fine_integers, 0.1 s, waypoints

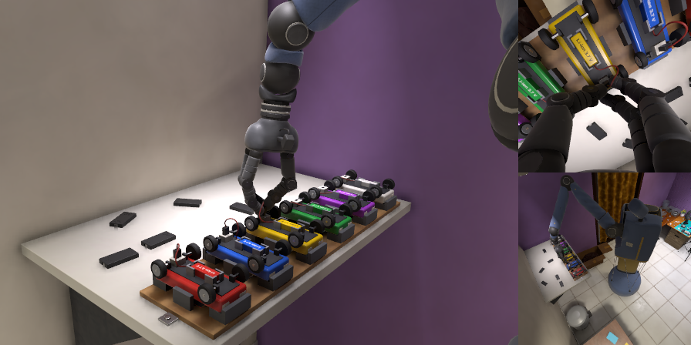R 311 -751 887, 9 11 -99, 96 27 11, 0, tips 0 -7 174, 15 16 179, -15 1 174. Base. Camera 356 109 1231, -4 -95 -31, -100 3 3
31108,-75123,88667,18847,24998,2158,0,0,-675,17350,1517,1559,17923,-1517,120,17401,0,0,0

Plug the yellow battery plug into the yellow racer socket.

31082,-74915,88504,18907,25028,1934,0,0,1887,15805,1517,-1655,16317,-1517,-1515,16459,1,1,4
